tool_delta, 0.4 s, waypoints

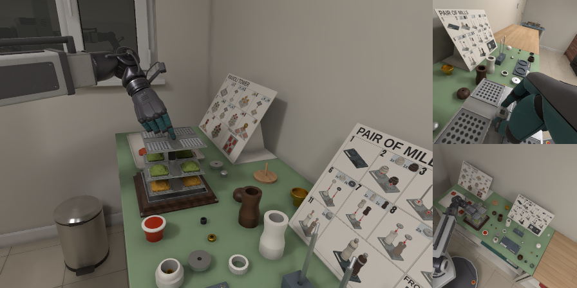R -115 268 685, 41 90 16, 35 0 -94, 2, tips 15 32 122, 15 65 123, 7 33 70, -8 29 65, -16 31 56. Base. Camera 452, 2 40 92, 100 -4 0

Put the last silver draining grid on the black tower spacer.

R496500507500500500498t502513495i501487497m500500500r500500498l501500501 B500500500
